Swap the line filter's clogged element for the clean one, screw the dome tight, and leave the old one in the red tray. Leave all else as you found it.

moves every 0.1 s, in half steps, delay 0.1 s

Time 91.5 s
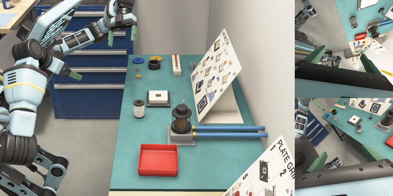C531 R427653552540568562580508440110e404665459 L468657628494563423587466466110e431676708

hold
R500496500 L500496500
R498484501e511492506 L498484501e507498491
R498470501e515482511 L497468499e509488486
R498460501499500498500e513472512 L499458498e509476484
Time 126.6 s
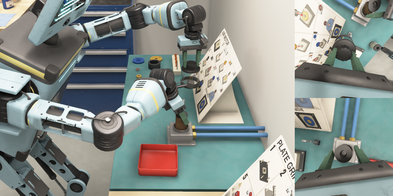C531 R534705549539591514534500406064e469665478 L543669595500600500402500480043e487633645

R504510500
R502504499
hold
hold
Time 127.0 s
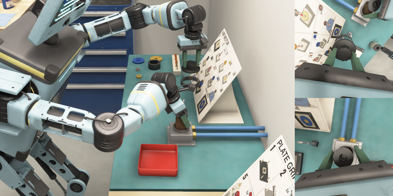C531 R535709550540591514534499406064e469666479 L543669595500600500402500480043e487633645

R500498500502500499477
hold
R500500500
hold
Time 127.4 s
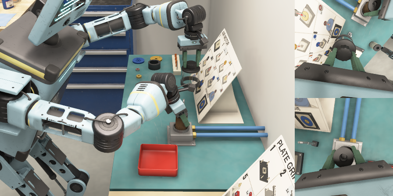C531 R535708550540591514534500406047e469666479 L543669595500600500402500480043e487633645

hold
R500500500498500501492
hold
hold
R499480498
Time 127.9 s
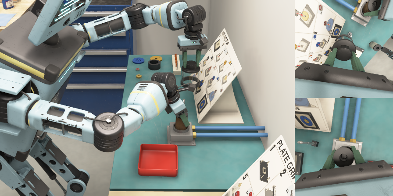C531 R535709550540591514534499406047e469666479 L543669595500600500402500480043e487633645

R499458498
R500436500
R496426495
R481438469500506500500
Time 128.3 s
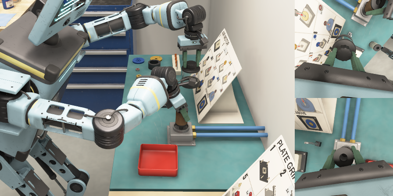C531 R535701550540591514534499406047e469662480 L543669595500600500402500480043e487633645

R466464436501512502500
R457484418501514502500
R453496409500516500500
R450502408500516500500
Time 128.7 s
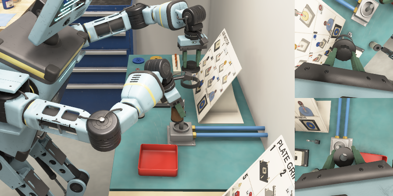C531 R527691536541591511525500403047e464659464 L543669595500600500402500480043e487633645

R451502410501516502500
R451508410501518502500
R453518413499518503500
R464538432498512501500
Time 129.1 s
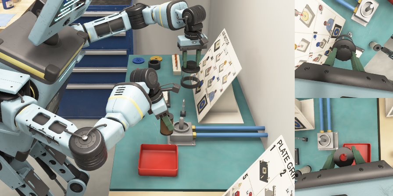C531 R518691518542591506514500401047e457661450 L543669595500600500402500480043e487633645

R476556456500506500500
R487558477e476522477
R496544491
R499524498
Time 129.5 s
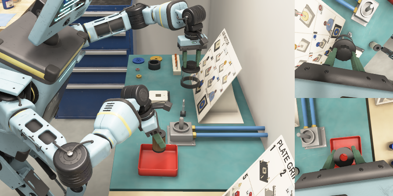C531 R512702508542591504508500400047e449666441 L543669595500600500402500480043e487633645

hold
hold
hold
R501520502
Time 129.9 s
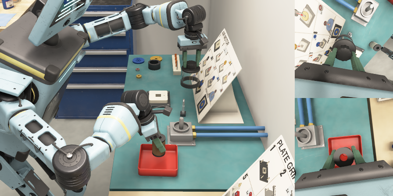C531 R512705507542591504508500400047e448667441 L543669595500600500402500480043e487633645

R501542502500502500500
R500552500
R500548500
R500538500
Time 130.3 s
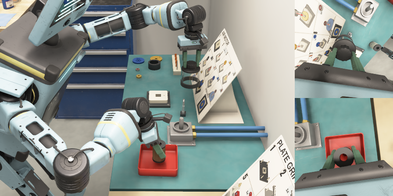C531 R512715508542591503508500400047e447672441 L543669595500600500402500480043e487633645

R500524500
R500510500
hold
hold
R500500500500500500500
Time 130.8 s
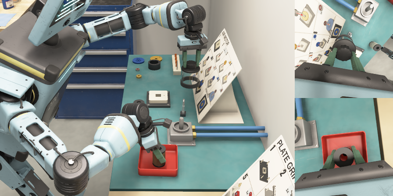C531 R512717508542591503508500400047e447673441 L543669595500600500402500480043e487633645

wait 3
R500500500500500500516
R500502500501500502500
hold
hold
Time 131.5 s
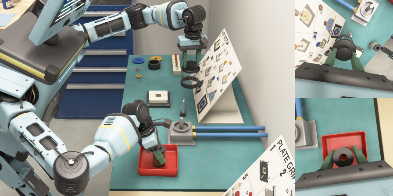C531 R512718508542591503508500400063e447673442 L543669595500600500402500480043e487633645

R496496500
R489482500
R482464498
R475444497
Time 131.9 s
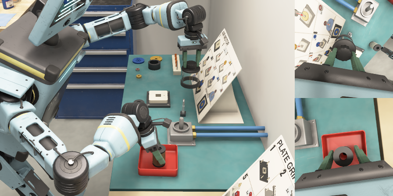C531 R511716508541591503508500400063e446673441 L543669595500600500402500480043e487633645

R466436507498498501503
R463440532498490501500
R465456557500484500500
R470478581500478500500
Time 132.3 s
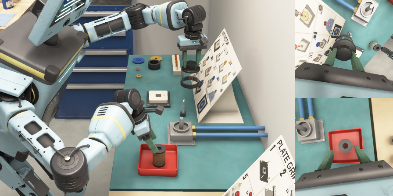C531 R504702512541591505512500401066e449667442 L543668595500600500402500480043e487633645

R476494596500474500504e544496551
R477500599500472500500
R477500599500474500500
R475502600501474502500
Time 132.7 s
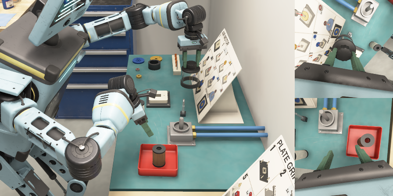C531 R499700530540591512529500404070e456667451 L543669595500600500402500480043e487633645

R476500598500472500505
R475500598500472500500
R475500600500474500500
R475500600500472500500
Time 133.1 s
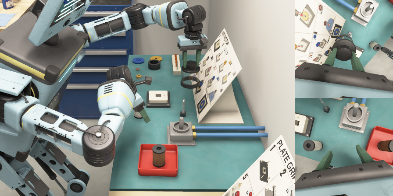C531 R494700552537591520548500412075e464667466 L543669595500600500402500480043e487633645

R478504595500474500503
R477512589502480499500e515498571
R481518576502488499500
R487518555
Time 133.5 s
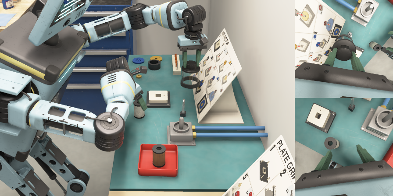C531 R488702575532591526564499423078e470667486 L543668595500600500402500480043e487633645

R492516533500498500500
R495508515
hold
hold
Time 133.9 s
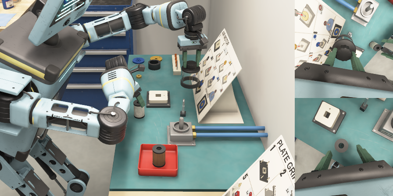C531 R486705582532591527565499424078e470668491 L543669595500600500402500480043e487633645

hold
R504512511502500499490
R509526522502500499487
R516542524502500499500
